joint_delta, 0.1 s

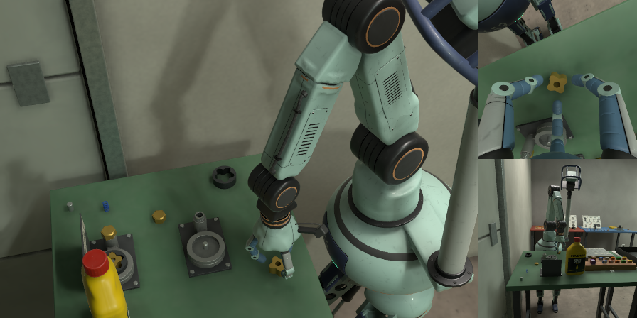R joints -17 6 145 -5 27 -16, 234 76 43, -8 -3 -100, 80 60 -8, 52, tips 0 -34 147, 30 17 147, -29 17 147. Torso joints 291. Base. Camera 507 820 1172, -17 -67 -72, -97 25 -1

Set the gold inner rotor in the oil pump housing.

R502516504497481501501t500500500i500500500m500499500 B500500500
